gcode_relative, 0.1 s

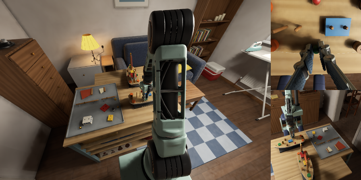R 463 -108 929, 3 -1 -100, 25 -97 1, 14. Base. Head -16 45. Camera -2 113 1533, 68 -19 -71, -27 -96 0

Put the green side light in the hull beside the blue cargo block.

G91 G1 X-0.1 Y0.0 Z-0.4 A0.0 B0.0 C0.0 S24.4
